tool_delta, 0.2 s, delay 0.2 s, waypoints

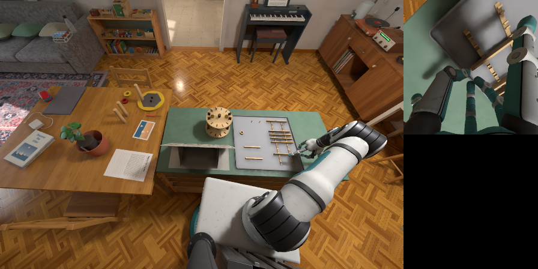R 683 932 416, -16 99 4, 5 -3 100, 14, tips 0 -15 147, 109 -35 133, 9 12 146, -9 12 147, -112 -36 130. Base. Camera 995, 0 86 51, 100 0 0

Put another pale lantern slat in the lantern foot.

R505501504500500500501t500500499i504499496m500500500r500500500l498500497 B500500500
